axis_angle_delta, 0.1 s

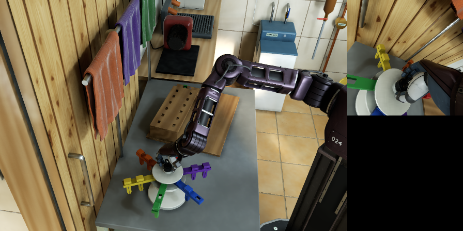R 513 -411 159, 0 -1 -100, 17 -98 1, 37, tips 13 14 104, 20 64 105, 5 65 105, -8 34 54, -18 33 47. Base. Camera 1052 212 1093, -51 -57 -65, -75 66 2

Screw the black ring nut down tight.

position: 0.0 0.0 0.0; rotation: 0.02 0.00 1.00 27.1; gripper: 3.8; thumb: 0.0 -0.1 0.0; index: 0.0 -0.1 0.0; middle: 0.0 0.0 0.0; ring: 0.0 0.0 0.1; little: 0.0 0.0 0.1
